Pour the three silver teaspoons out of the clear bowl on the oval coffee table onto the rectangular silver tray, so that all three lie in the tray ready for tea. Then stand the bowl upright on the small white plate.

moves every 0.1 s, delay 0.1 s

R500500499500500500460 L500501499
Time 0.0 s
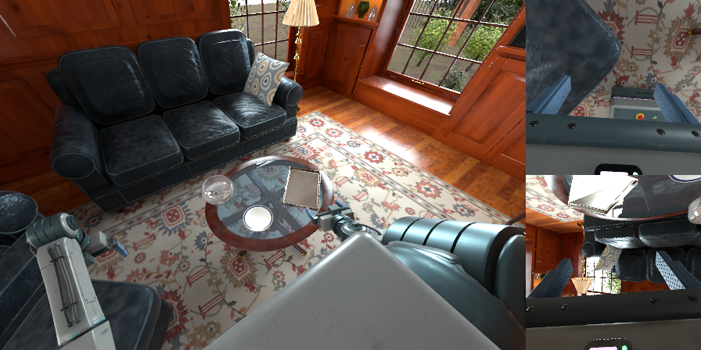C546 R558662367485550585403510477110e639600280 L375666312500600500583500556110e422645242

R496499502500502502460 L499498500501500501500
R490498507499505505460 L499494501503500501500
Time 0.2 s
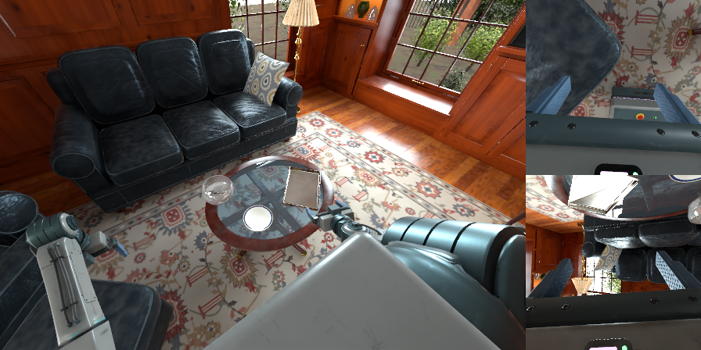C546 R558662367485550585403510477110e639600280 L375666312500600500583500556110e422645242

R483496514497510509500 L497486504505500503500
R477494519496514513500 L495478506508500505500
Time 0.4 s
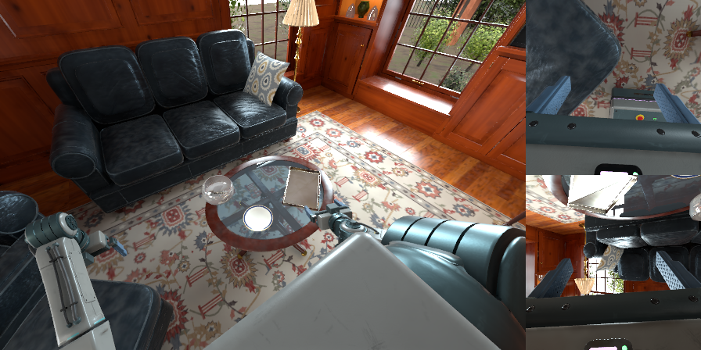C546 R557661368486550586403508479110e638603279 L375665312499600501583500556110e422645242

R473492522495516515460 L494470508510500507500
R470492523495517516500 L494463508513500508500
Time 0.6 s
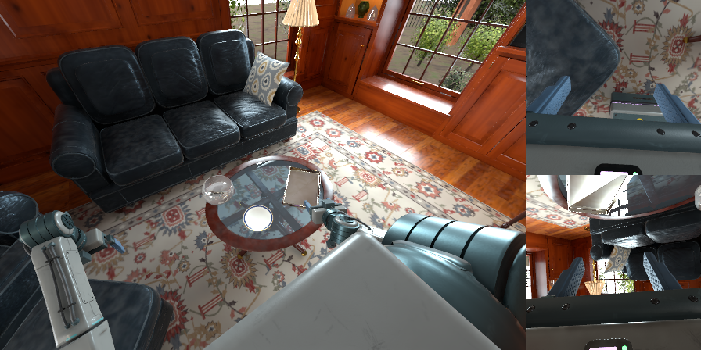C546 R552660372490551585401498489067e634610278 L374660313496600506583500556110e422645242

R469492523495517516500 L494459507514500509500
R469492523495517516500 L495457506515500510500
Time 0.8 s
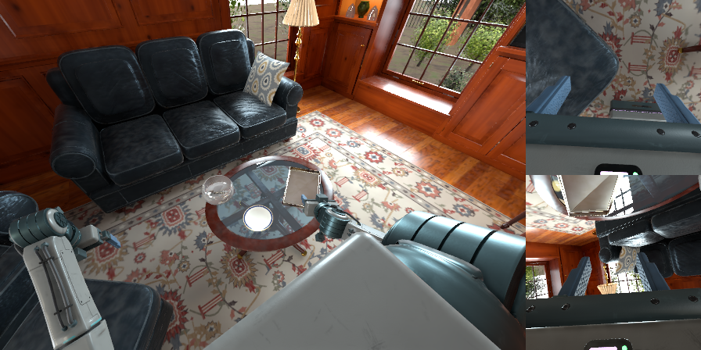C546 R547659376494553584401488500059e626620277 L373653315491599514583500556110e422645242

R470492523495517516500 L496458504514500509500
R470492523495517516500 L497461503513500508500
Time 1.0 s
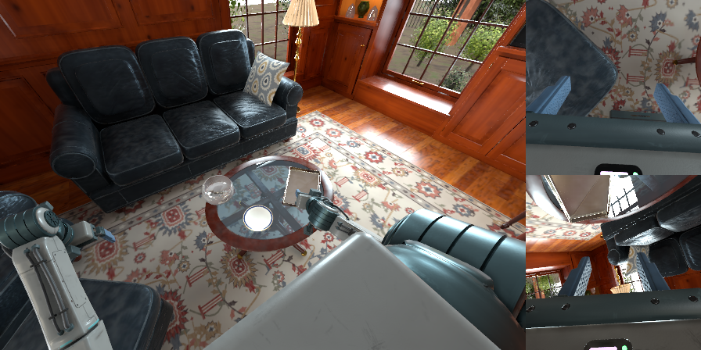C546 R543658380496555584402481508059e617630278 L372648316486597520583500556110e422645242

R470492523495517516500 L498468502510500507500
R469492523495517516500 L499477501507500505500
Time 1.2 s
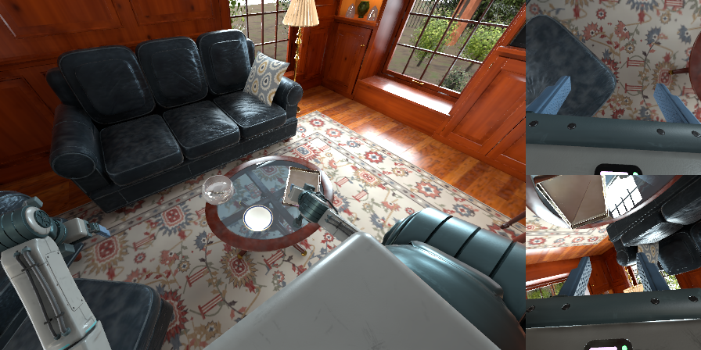C546 R537656385500558582407471521059e607638280 L372639317480593530583500556110e422645241

R469492523495517517500 L500486500505500503500
R469492523495517517500 L500493499
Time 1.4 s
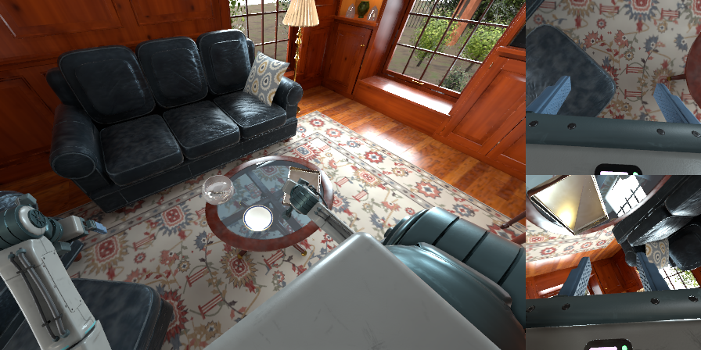C546 R532655389503560580413463531059e596644284 L372635317478592533583500556110e422645242

R470492523496518516500
R470492523495518516500
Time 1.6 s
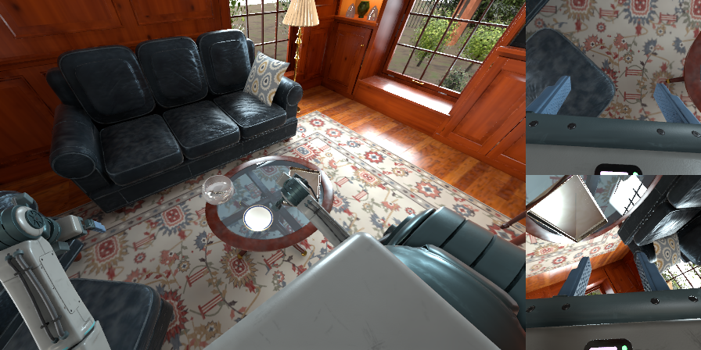C546 R526653393505563577421455541059e586648288 L372634317477591535583500556110e422645242

R470493523495518516500
R469492523495517516500
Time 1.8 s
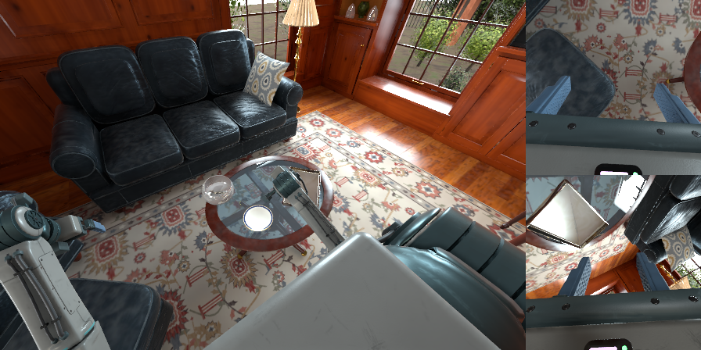C546 R521652397507566575430449551059e576650292 L372634317477591535583500556110e422645241

R469492522495517516500
R469492522495517516500
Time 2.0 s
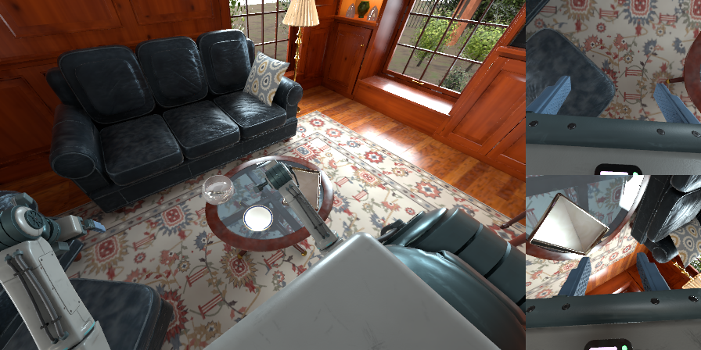C546 R516651401508569572441445559059e567651297 L372634317477591535583500556110e422645241

R469492523496517516500
R469492523496517516500
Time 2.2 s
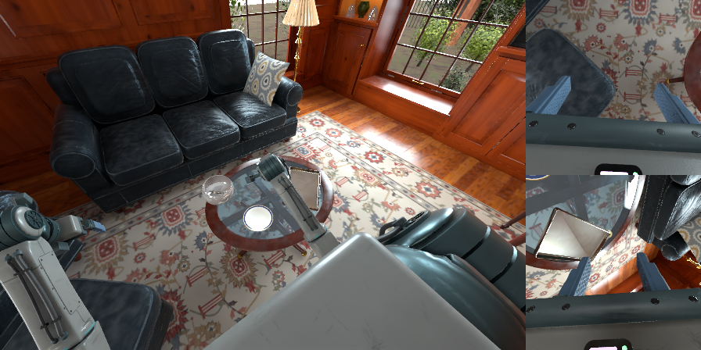C546 R511649405508572569453442566059e558651302 L372634317477591535583500556110e422645241

R469492523495517516500
R469492523495517516500
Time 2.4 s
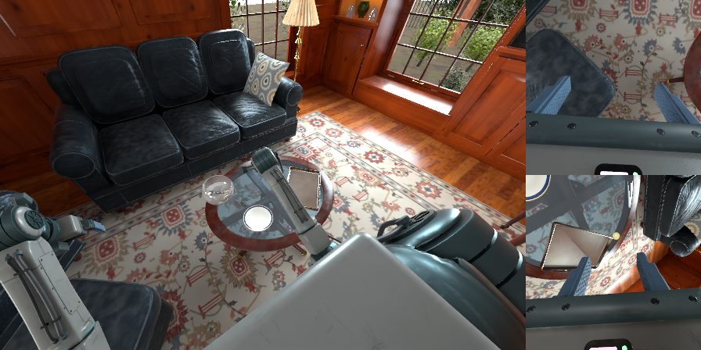C546 R505648410508574566466440572059e551649307 L372634317477591535583500556110e422645241

R469492522495517516500
R469492522495518516500
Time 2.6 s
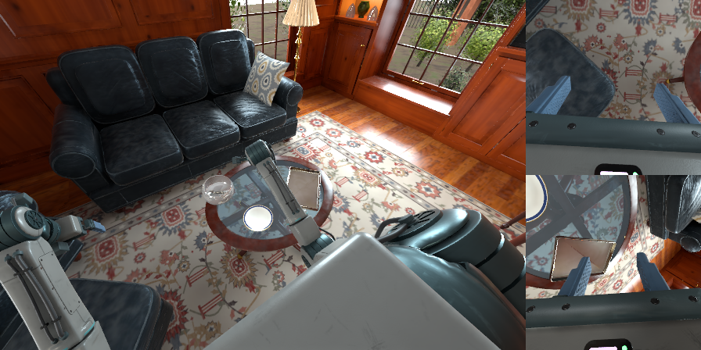C546 R500647414508577563480440577059e544647312 L372634317477591535583500556110e422645241

R469491522495518516500
R469491523495517516500
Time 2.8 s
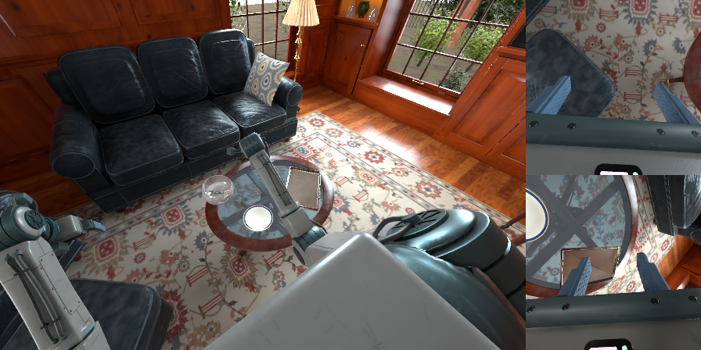C546 R495645417507580560494441580059e538644317 L372634317477591535583500556110e422645241

R468492523495517517500
R468492523496517517500
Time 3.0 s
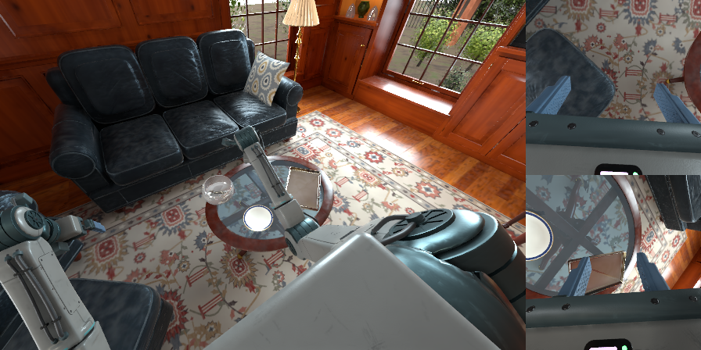C546 R491644421506582557504443582059e532640321 L372634317477591535583500556110e422645241

R468492523496517516500
R469491523495517516500
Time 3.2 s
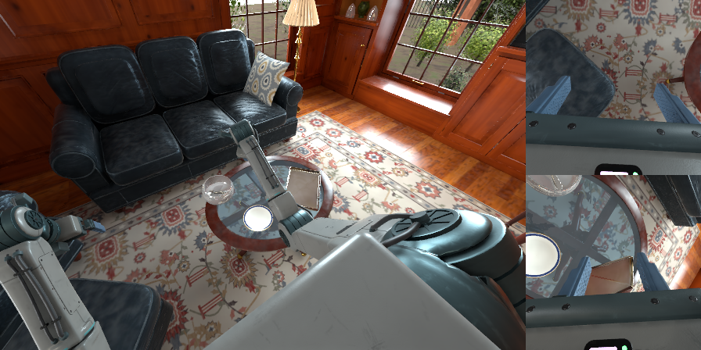C546 R484643426503584554522447582059e527636326 L372634317477591535583500556110e422645241

R468491523495517516500
R468491523495517517500
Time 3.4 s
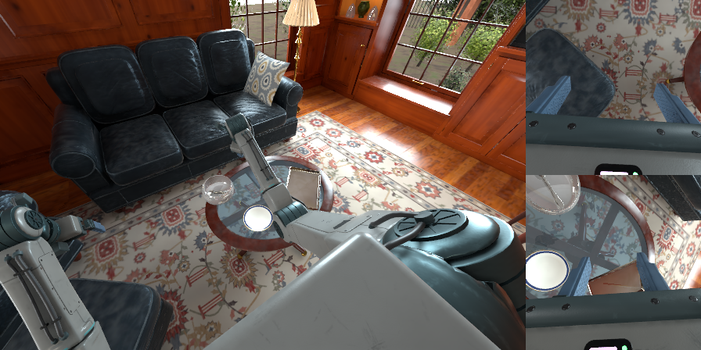C546 R478641430500586551535452581059e523632330 L372634317477591535583500556110e422645241

R468491523496517517500
R468491523496517516500
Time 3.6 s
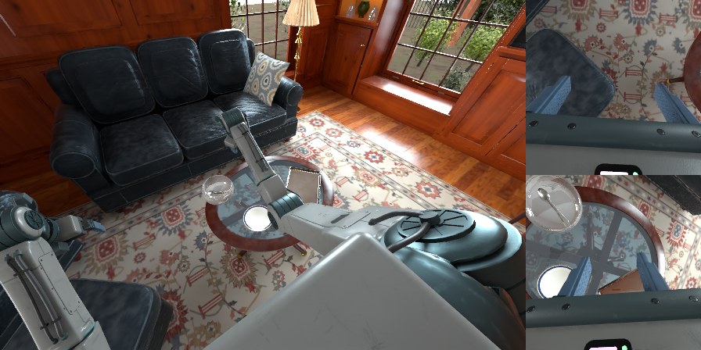C546 R473640434497587548548459578059e519627334 L372634317477591535583500556110e422645241

R468491523495517516500
R468490523495517516500
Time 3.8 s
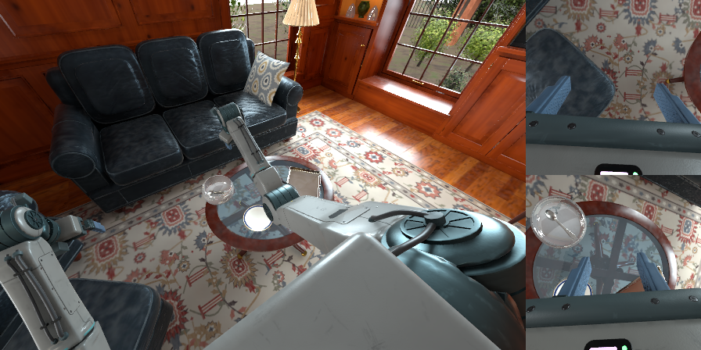C546 R467638438493588547559466573059e516622338 L372634317477591535583500556110e422645241

R470491521495516516500
R472491520496515514500
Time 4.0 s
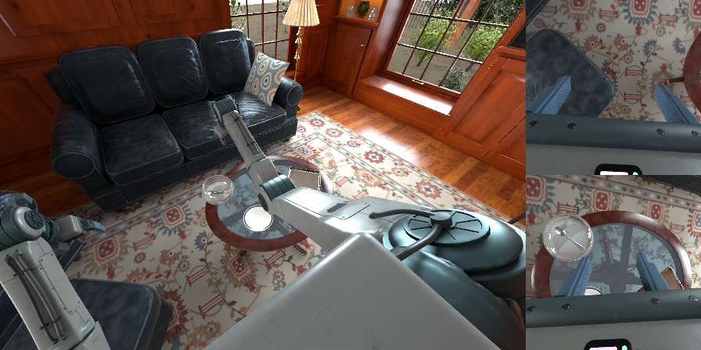C546 R461637442489589544569475567059e512615342 L372634317477591535583500556110e422645241

R477493516497513512500
R482494513498510510500
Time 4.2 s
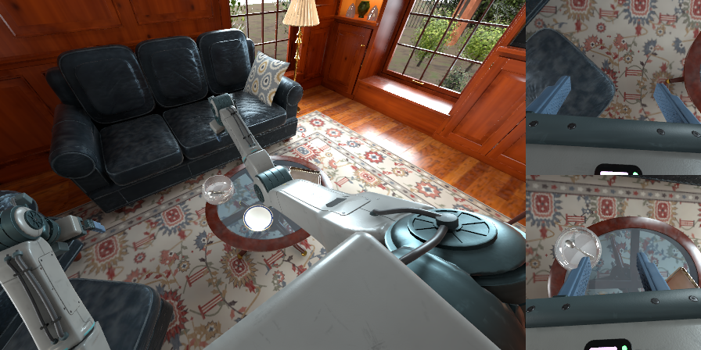C546 R457635446486589543577482561059e509609345 L372634317477591535583500556110e422645241

R488496508499506507500
hold
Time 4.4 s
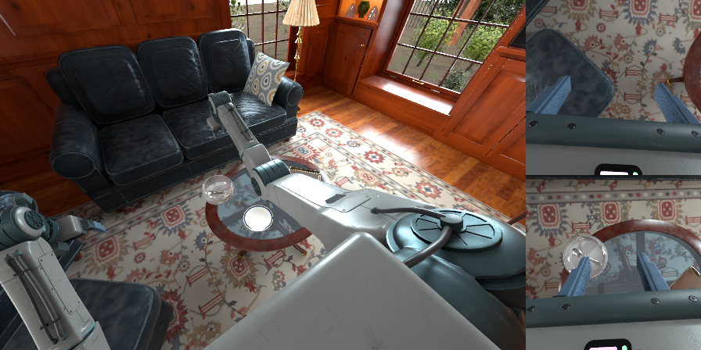C546 R454634448484589543581488557059e507605347 L372634317477591535583500556110e422645241

R498499500500501501500
R500500499
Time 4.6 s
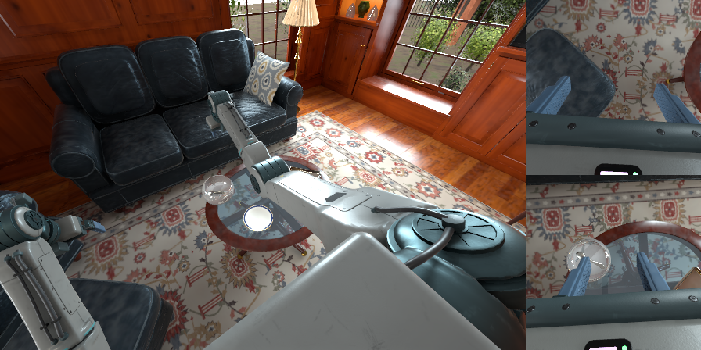C546 R453634449482589543582489556059e507603348 L372634317477591535583500556110e422645241

hold
hold
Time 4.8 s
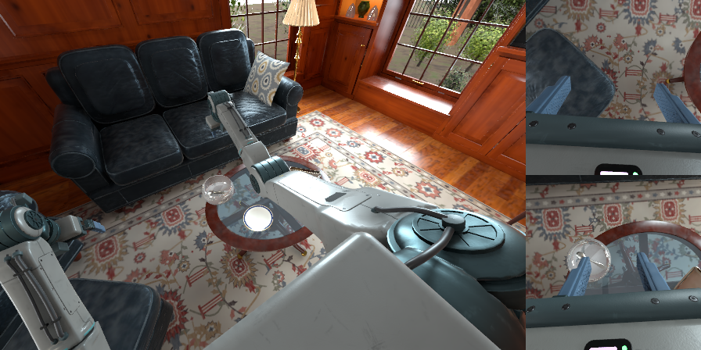C546 R452634449483589543582489556059e507603348 L372634317477591535583500556110e422645241

hold
R501502499 L500503499
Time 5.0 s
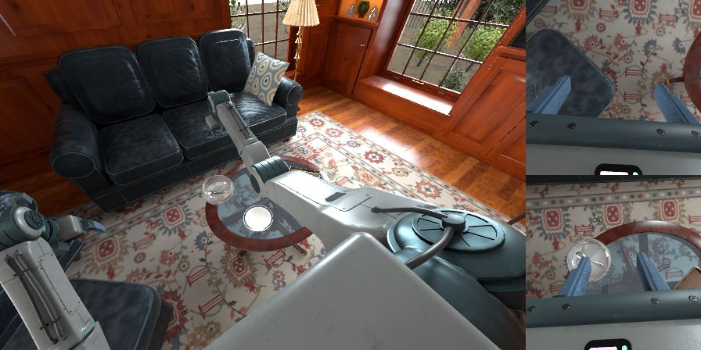C546 R452634449483589543582489556059e507603348 L372634317477591535583500556110e422645241

R501506499e499503502 L500507499e498505503
R501512499e499508502 L500512499e498510503
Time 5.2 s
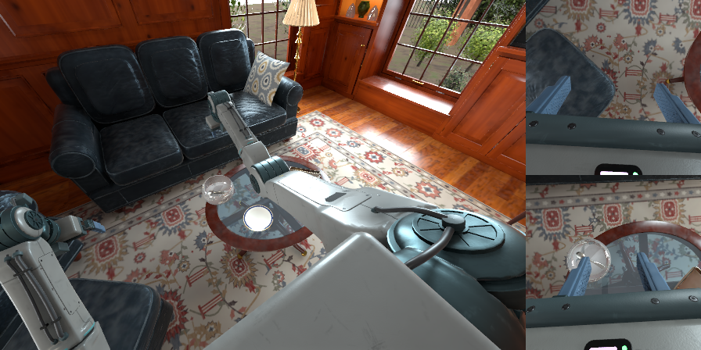C546 R452634449483589543582489556059e507603348 L372634317477591535583500556110e422645241

R500517499e499514502 L500517500e498516504
R500521499e499518502 L500521500e498520504
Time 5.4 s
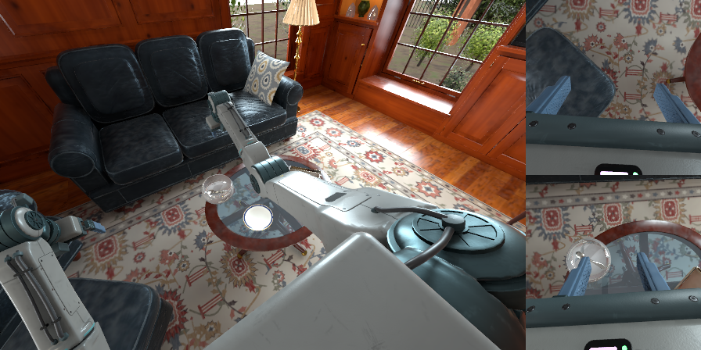C546 R453634449483589543582489556059e507602348 L372634317477591535583500556110e422644241

R500526499e499522501 L500526500e499524503
R500530499e499524501 L500530499e500526501
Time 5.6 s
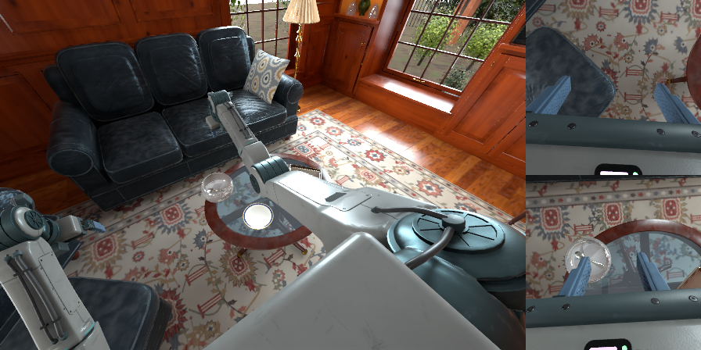C546 R452634449483589543582489556059e507602348 L372634317477591535583500556110e422644241

R500533499e499524501 L500533499e501527499
R501530499e499523501 L501531499e500526500
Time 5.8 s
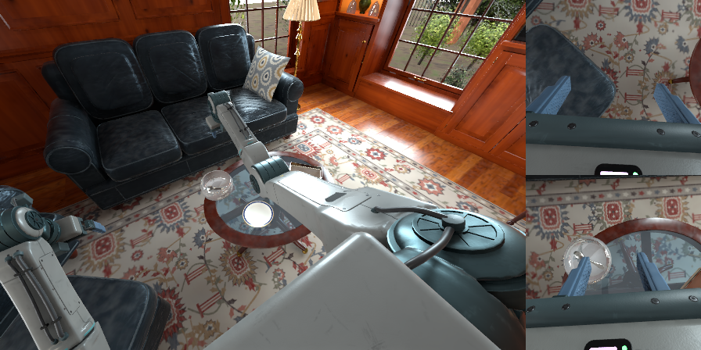C546 R452635449483589543582489556059e507602348 L372635317477591535583500556110e422644241

R501528499e499523501 L501528499e500525502
R501526499e499523502 L501527499e499524503
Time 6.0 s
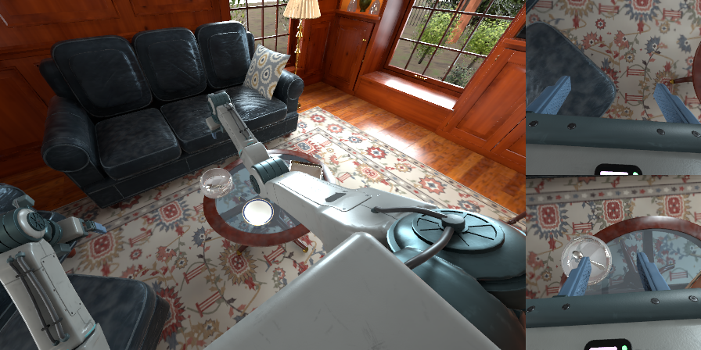C546 R452636449483589543582489556059e507602348 L372636317477591535583500556110e423644240

R500526499e499523502 L500527499e499525503
R500527499e499523502 L500528499e498525503
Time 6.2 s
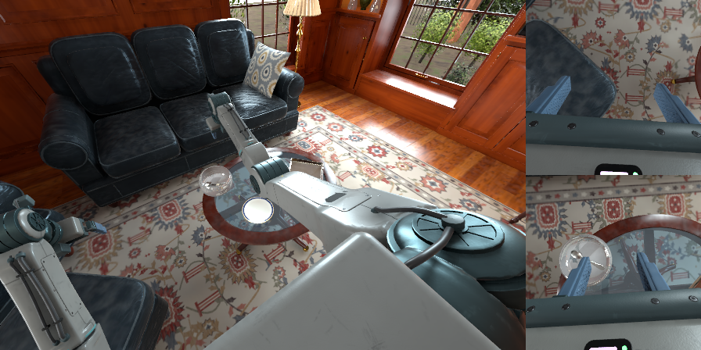C546 R453636449483589543582489556059e507602348 L372636317477591535583500556110e423644240

R500526499e499523502 L500526499e498525503
R500526499e499523502 L500527499e499525503
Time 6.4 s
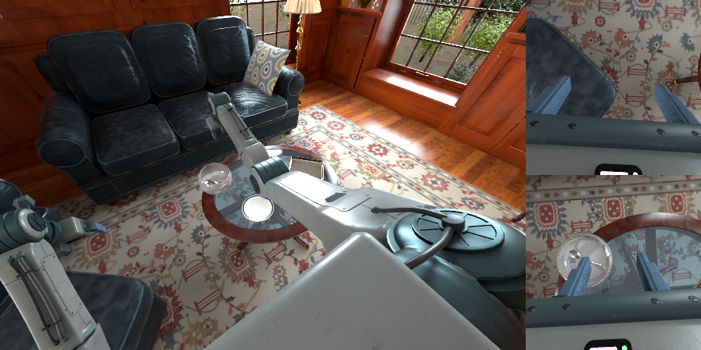C546 R452636449483589543582489556059e507602348 L372636317477591535583500556110e423644240

R501525499e499523502 L500526499e498524503
R501525499e499522502 L500526500e498524503
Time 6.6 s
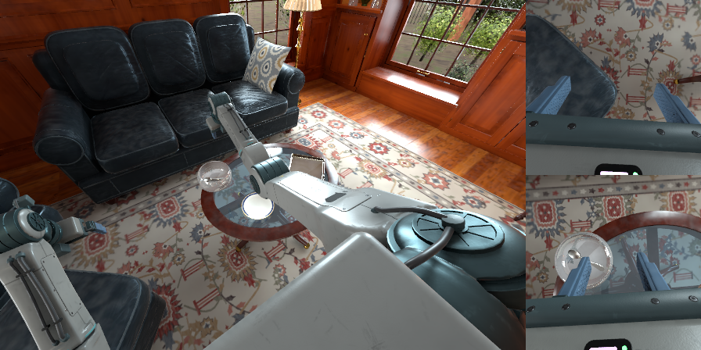C546 R452636449483589543582489556059e507602348 L372636317477591535583500556110e423644240

R501526499e499522501 L500526500e499524503
R500526499e499522501 L501526500e499524503
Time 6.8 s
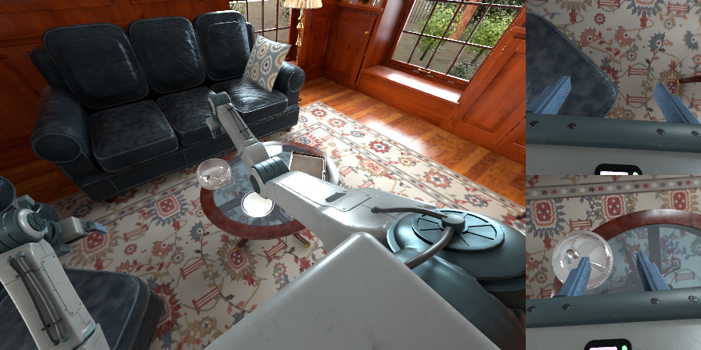C546 R453636449483589543582489556059e507602348 L372636317477591535583500556110e423644240

R500525499e499522502 L501526499e499524503
R500524499e499522502 L501525499e498524503
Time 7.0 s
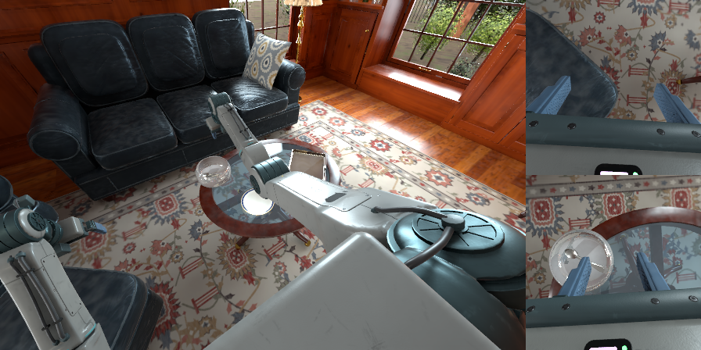C546 R452636449483589543582489556059e507602348 L372636317477591535583500556110e423644240

R500525499e499522502 L500526499e498524503
R500525499e499522502 L500525499e498524503
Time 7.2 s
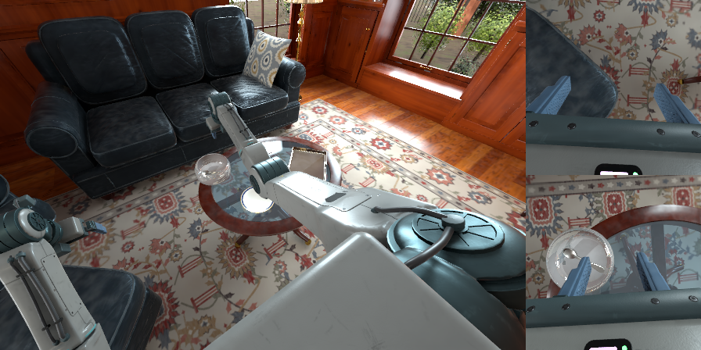C546 R452636449483589543582489556059e507602348 L372636317477591535583500556110e423644240

R500526500e499523501 L500526499e498524503
R501526500e499523502 L500526499e499525503
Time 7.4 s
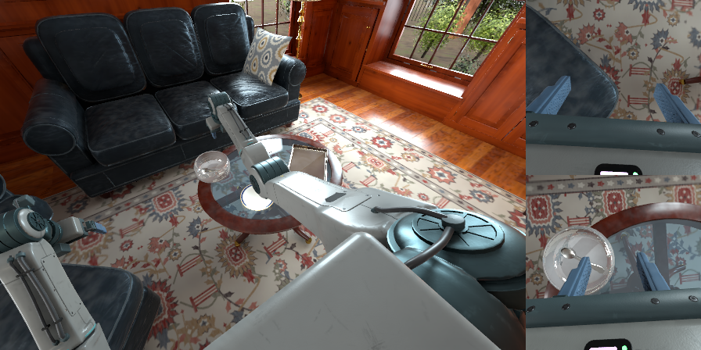C546 R452636449483589543582489556059e506602348 L372636317477591535583500556110e423644240

R501526499e499524501 L500527500e499525503
R501527499e499524501 L500527500e499525502
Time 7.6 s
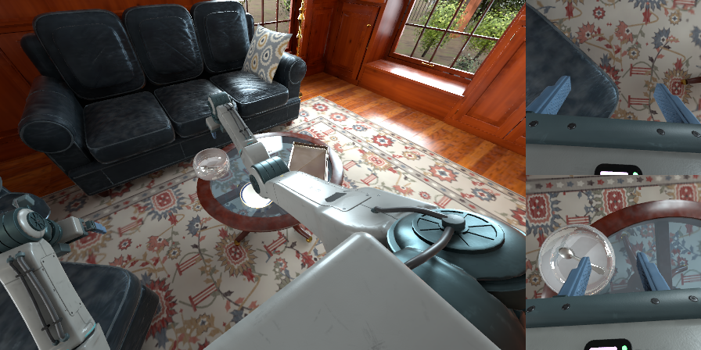C546 R452635449483589543582489556059e506602348 L372635317477591535583500556110e423644240

R500526499e499523501 L500526500e499524503
R500526499e499523501 L500526499e499524503
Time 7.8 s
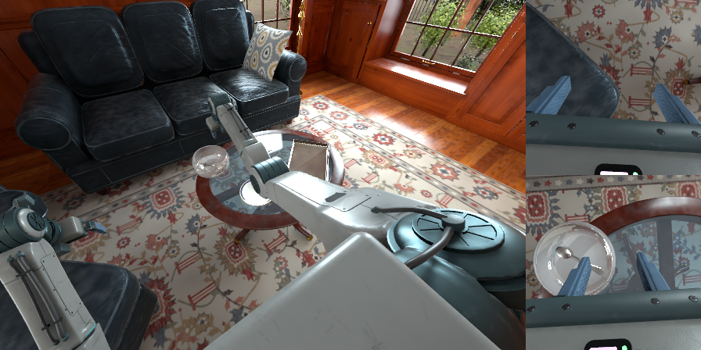C546 R452636449483589543582489556059e506602348 L372635317477591535583500556110e423644240

R500526499e499523501 L500526499e499524502
R500526499e499523501 L500526499e499524502
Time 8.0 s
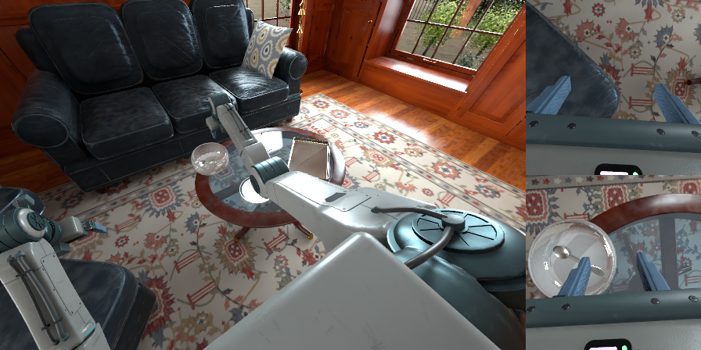C546 R452636449483589543582489556059e506602348 L372635317477591535583500556110e423644241

R500525500e499522501 L500526499e499524503
R500524500e499522502 L501525500e498524504
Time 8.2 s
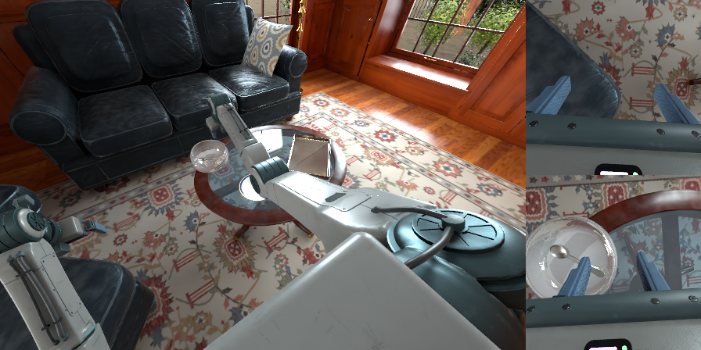C546 R452636449483589543582489556059e506602348 L372636317477591535583500556110e423644240

R501521500e499522502 L501522500e497524505
R501517499e499519502 L500517500e497519506
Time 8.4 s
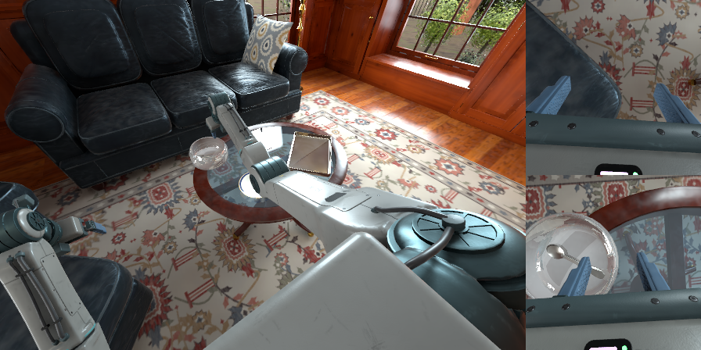C546 R452635449483589543582489556059e506602348 L372635317477591535583500556110e423644241

R501511499e499512502 L500512499e497513504
R500506499
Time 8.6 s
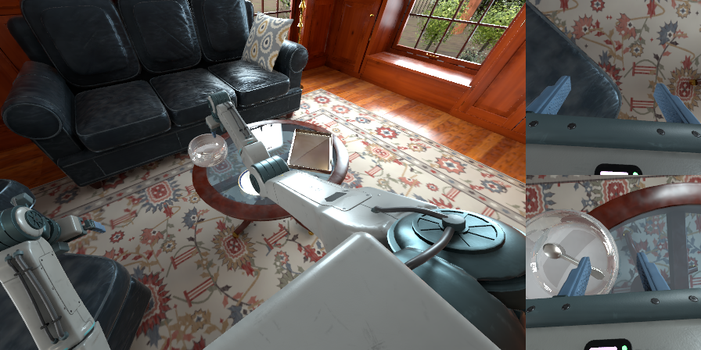C546 R452634449483589543582489556059e506602348 L372634317477591535583500556110e422644241

hold
hold
